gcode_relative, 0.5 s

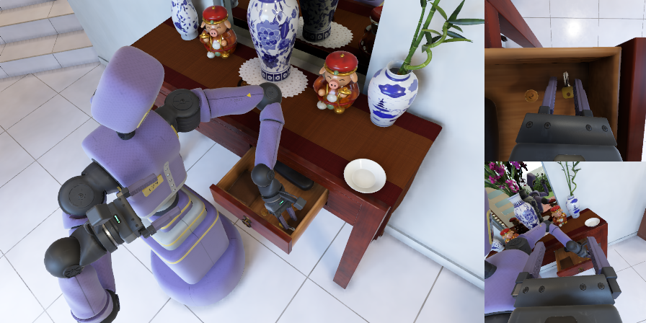R 299 -69 443, 20 98 -7, 95 -21 -21, 68. L 400 179 32, 54 -8 -84, -14 -99 0, 26. Camera 643 -159 945, -44 38 -81, 76 64 -12

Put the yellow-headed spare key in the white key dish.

T1 G91 G1 X0.0 Y-0.1 Z0.0
T2 G91 G1 X6.0 Y-1.8 Z-2.3 A-0.1 B0.2 C0.8 S26.0
